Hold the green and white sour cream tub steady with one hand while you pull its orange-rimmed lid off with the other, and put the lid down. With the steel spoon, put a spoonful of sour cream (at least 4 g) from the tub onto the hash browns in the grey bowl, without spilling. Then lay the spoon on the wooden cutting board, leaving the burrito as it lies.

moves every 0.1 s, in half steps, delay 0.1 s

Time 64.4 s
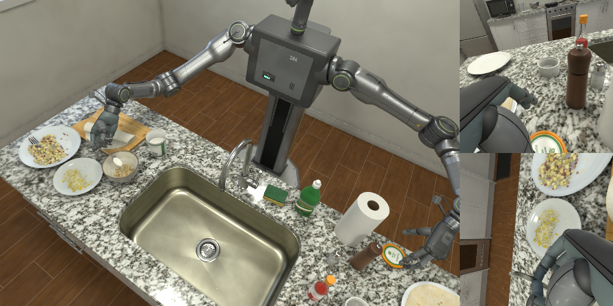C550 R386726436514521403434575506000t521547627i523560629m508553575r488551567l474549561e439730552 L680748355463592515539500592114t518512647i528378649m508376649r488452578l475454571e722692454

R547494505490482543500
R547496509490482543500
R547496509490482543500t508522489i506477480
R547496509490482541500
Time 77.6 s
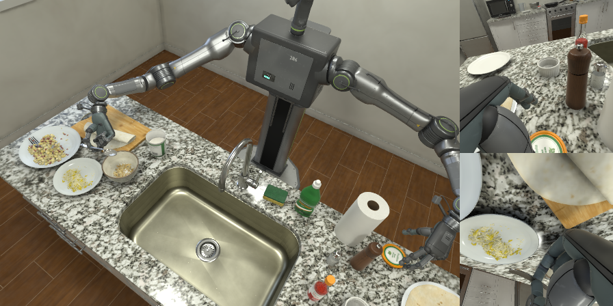C550 R369740448483502401543590495000t521547627i523560629m508553575r488551567l474549561e432722557 L680748355463592515539500592114t518512647i528378649m508376649r488452578l475454571e722693454

hold
hold
hold
hold
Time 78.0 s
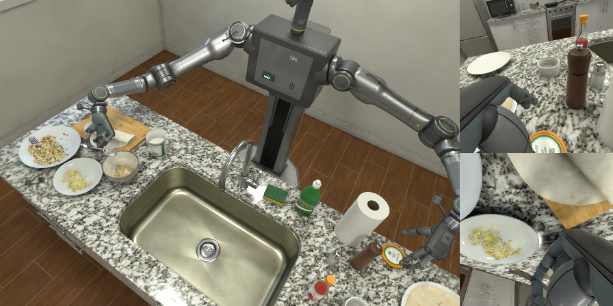C550 R369740448483502401543590495000t521547627i523560629m508553575r488551567l474549561e432722557 L680748355463592515539500592114t518512647i528378649m508376649r488452578l475454571e722693454

hold
hold
hold
hold
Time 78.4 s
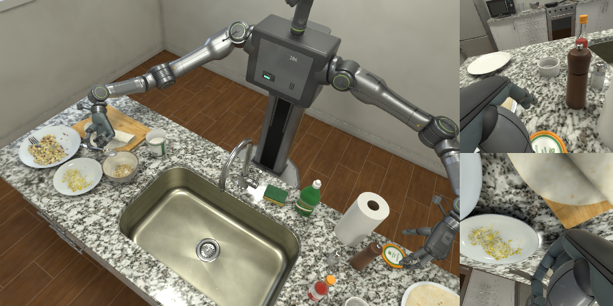C550 R369740448483502401543590495000t521547627i523560629m508553575r488551567l474549561e432722557 L680748355463592515539500592114t518512647i528378649m508376649r488452578l475454571e722693454

hold
hold
hold
hold
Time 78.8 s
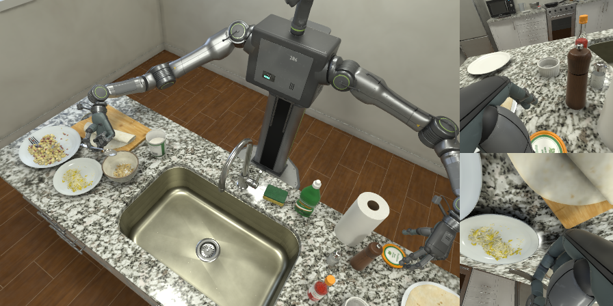C550 R369740448483502401543590495000t521547627i523560629m508553575r488551567l474549561e432722557 L680748355463592515539500592114t518512647i528378649m508376649r488452578l475454571e722693454

hold
hold
hold
hold
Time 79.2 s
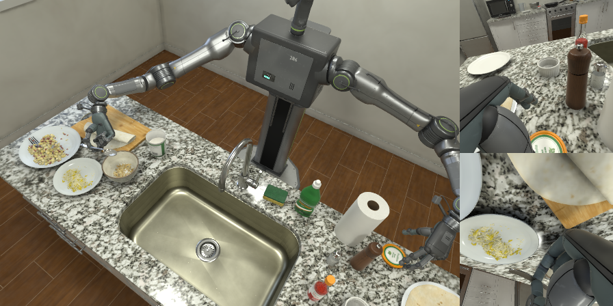C550 R369740448483502401543590495000t521547627i523560629m508553575r488551567l474549561e432722557 L680748355463592515539500592114t518512647i528378649m508376649r488452578l475454571e722693454

hold
hold
R493488531502492498500
R486476562506484497500
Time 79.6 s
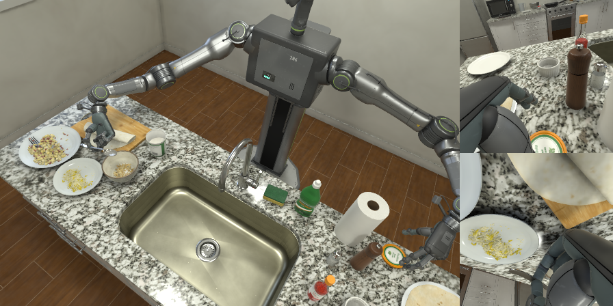C550 R369740448483502401543590495000t521547627i523560629m508553575r488551567l474549561e432722557 L680748355463592515539500592114t518512647i528378649m508376649r488452578l475454571e722693454

R479464598510478497500
R482458620514478497500
R485462634520484498500
R489474638524492500500
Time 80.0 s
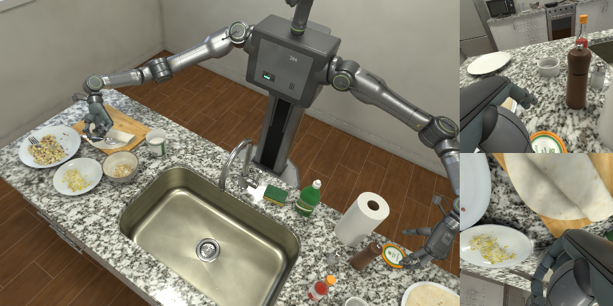C550 R367736461493507400544590504000t521547627i523560629m508553575r488551567l474549561e427716564 L680748355463592515539500592114t518512647i528378649m508376649r488452578l475454571e722692454

R491498637530500503500
R489522634535502507500
R488542628541502508500
R488556622545502508500
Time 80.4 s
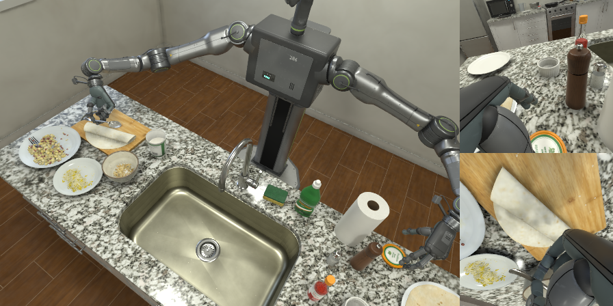C550 R366735484495524403543588519000t521547627i523560629m508553575r488551567l474549561e424713580 L680748355463592515539500592114t518512647i528378649m508376649r488452578l475454571e722693454

R488560620547504507500
R487560616547504507500
R488560608545504506500
R491560591539502504500
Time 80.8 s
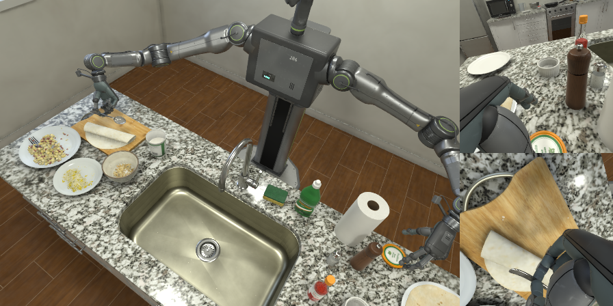C550 R363746505492548412539582541000t521547627i523560629m508553575r488551567l474549561e424713590 L680748355463592515539500592114t518512647i528378649m508376649r488452578l475454571e722693454

R494558561526502501500
R497556534
R499552514
R501544508
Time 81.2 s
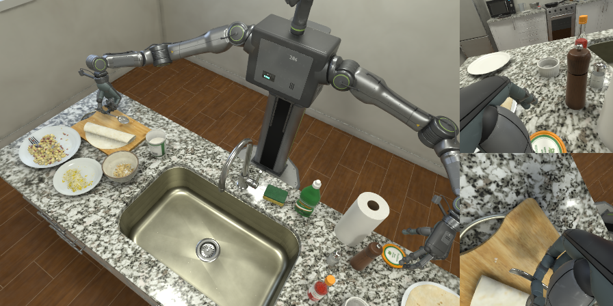C550 R362757517490562422538575554000t521547627i523560629m508553575r488551567l474549561e425716592 L680748355463592515539500592114t518512647i528378649m508376649r488452578l475454571e722693454

R500528504
hold
hold
hold
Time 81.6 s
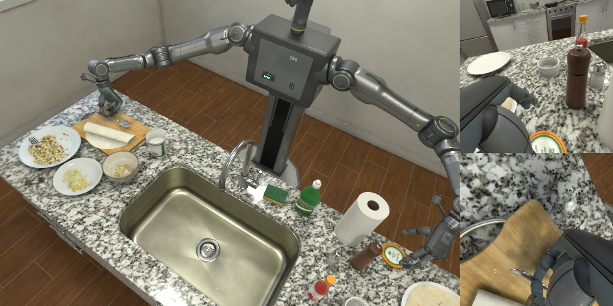C550 R362763518490562422538574555000t521547627i523560629m508553575r488551567l474549561e426718592 L680748355463592515539500592114t518512647i528378649m508376649r488452578l475454571e722693454

hold
hold
hold
hold
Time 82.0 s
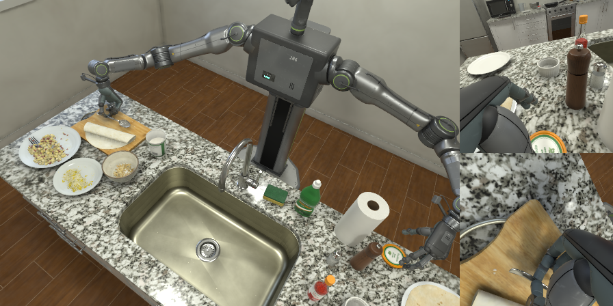C550 R362763518490562422538574555000t521547627i523560629m508553575r488551567l474549561e426718592 L680748355463592515539500592114t518512647i528378649m508376649r488452578l475454571e722693454

hold
hold
R502500502t505515494i505482484
R504500502t501504499i501494496
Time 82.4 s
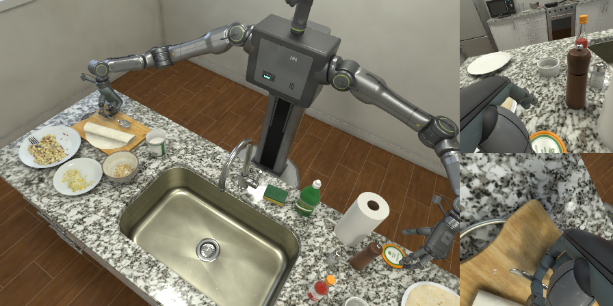C550 R362763518490562422538574555000t521547627i523560629m508553575r488551567l474549561e426718592 L680748355463592515539500592114t518512647i528378649m508376649r488452578l475454571e722693454

Rt500499500i500500501
R504498502
R502496504t501500499i500500499
Rt501500499i500501499
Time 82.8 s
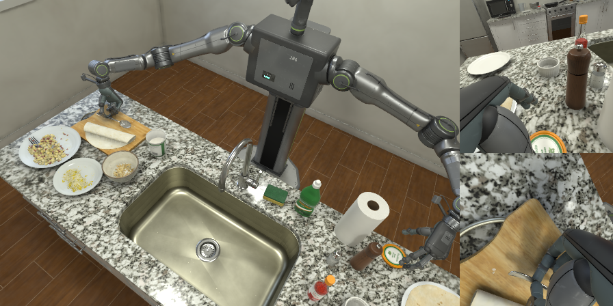C550 R362763517490562422538574555000t520544628i522561631m508553575r488551567l474549561e426718592 L680748355463592515539500592114t518512647i528378649m508376649r488452578l475454571e722693454

R500494504t501497500i500503499
R500494502t501492500i499509499m500500502r500499502l500499502
R500490502t500487501i498515499m500498508r500497507l501498506
R500486502t499492501i498510500m500498509r500498505l500499505
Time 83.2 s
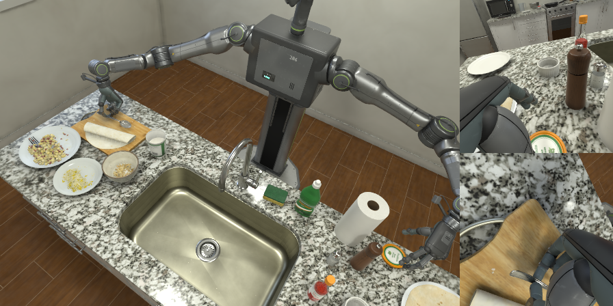C550 R362762518490562422538574555001t521541627i522566630m508553575r488551567l474549561e426718592 L680748355463592515539500592114t518512647i528378649m508376649r488452578l475454571e722693454

R501472508t499497500i499507500m499499509r500497505l501499502
R501452514500500502500t500502500m499500506r500498504l501498504
R502428520i500499500l501499505
R504410524t500503500r500500503
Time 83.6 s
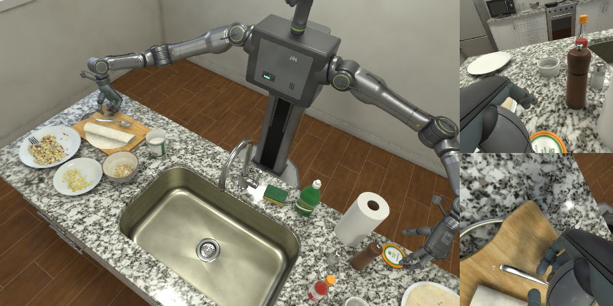C550 R362758518490562423538574555013t521534628i521577629m507551586r488547575l474547566e425716593 L680748355463592515539500592114t518512647i528378649m508376649r488452578l475454571e722693454

R504404520
R503406514m500501501r500501502
R501420506
R500438502
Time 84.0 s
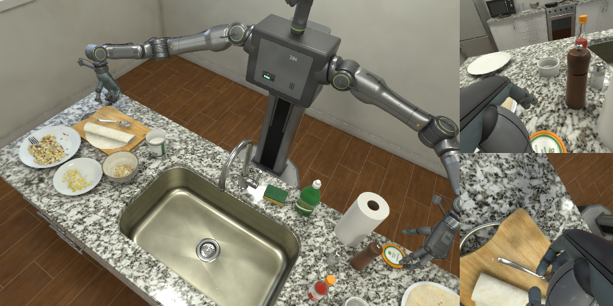C550 R363743521489563423538574555009t521537628i521576629m507551588r488547578l474547571e423709598 L680748356463592515539500592114t518512647i528378649m508376649r488452578l475454571e722693454

R500462502
hold
hold
hold
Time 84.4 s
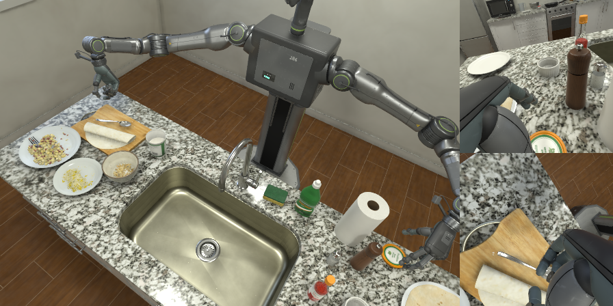C550 R363735521490563423538574555009t521537628i521576629m507552588r488548578l474547571e421704597 L680748355463592515539500592114t518512647i528378649m508376649r488452578l475454571e722693454

R500498502
hold
hold
hold
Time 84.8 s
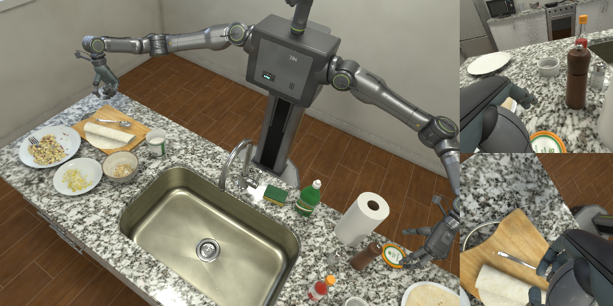C550 R363735521490563423538574555009t521537628i521576629m507552588r488548578l474547571e421704597 L680748355463592515539500592114t518512647i528378649m508376649r488452578l475454571e722693454

hold
hold
hold
hold
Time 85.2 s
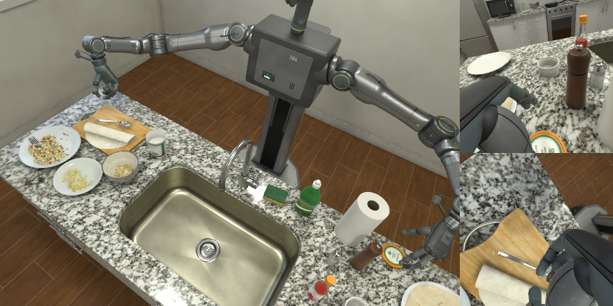C550 R363735521490563423538574555009t521537628i521576629m507552588r488548578l474547571e421704597 L680748355463592515539500592114t518512647i528378649m508376649r488452578l475454571e722693454

hold
hold
hold
hold
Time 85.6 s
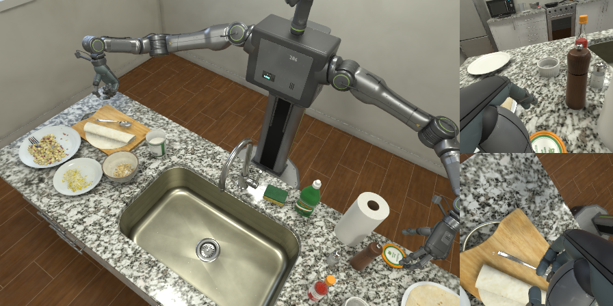C550 R363735521490563423538574555009t521537628i521576629m507552588r488548578l474547571e421704597 L680748355463592515539500592114t518512647i528378649m508376649r488452578l475454571e722693454

hold
hold
hold
hold
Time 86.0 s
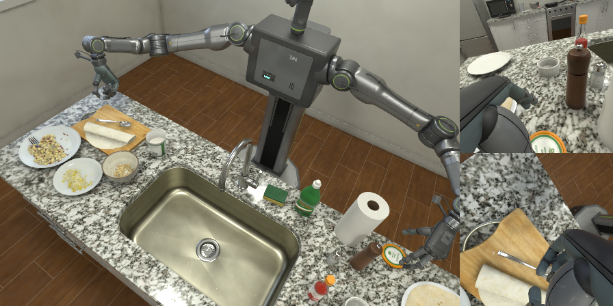C550 R363735521490563423538574555009t521537628i521576629m507552588r488548578l474547571e421704597 L680748355463592515539500592114t518512647i528378649m508376649r488452578l475454571e722693454

hold
hold
hold
hold
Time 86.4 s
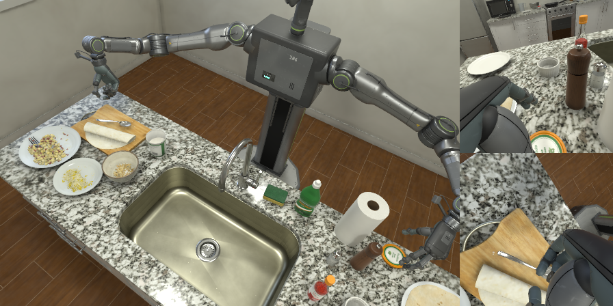C550 R363735521490563423538574555009t521537628i521576629m507552588r488548578l474547571e421704597 L680748355463592515539500592114t518512647i528378649m508376649r488452578l475454571e722693454

hold
hold
hold
hold
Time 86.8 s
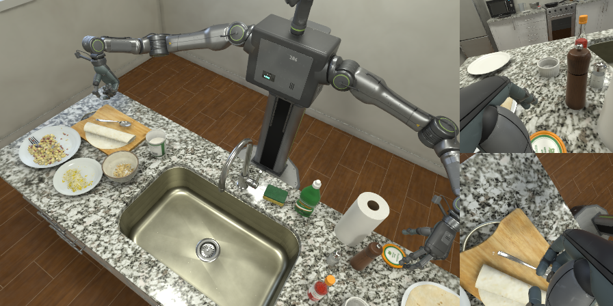C550 R363735521490563423538574555009t521537628i521576629m507552588r488548578l474547571e421704597 L680748355463592515539500592114t518512647i528378649m508376649r488452578l475454571e722693454

hold
hold
hold
hold
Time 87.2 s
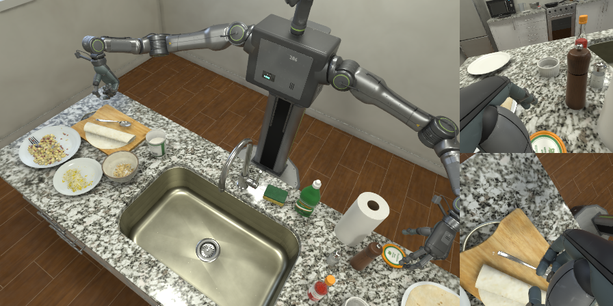C550 R363735521490563423538574555009t521537628i521576629m507552588r488548578l474547571e421704597 L680748355463592515539500592114t518512647i528378649m508376649r488452578l475454571e722693454

done
